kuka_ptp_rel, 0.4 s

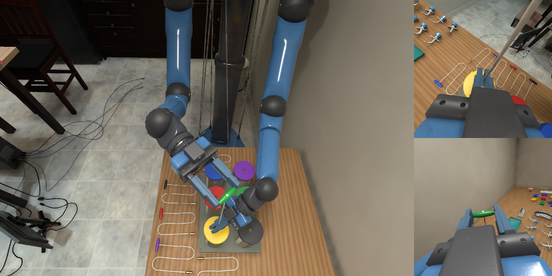R joints -9 45 82 52 -58 -39, 770 44 1351, 62 78 -9, 78 -62 -1, 49. L joints -4 43 48 43 -59 -60, 780 41 1025, 49 -61 -62, -78 -63 0, 4. Torso joints 773. Camera 916 27 1748, -57 -8 -82, -16 99 1

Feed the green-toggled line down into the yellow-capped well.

R: PTP_REL {A1 -0.04, A2 -2.41, A3 -1.26, A4 1.92, A5 2.22, A6 -3.56}
R: GRIP(38.9)
L: PTP_REL {A1 0.05, A2 1.57, A3 -8.75, A4 3.62, A5 5.04, A6 -6.33}
L: GRIP(28.0)
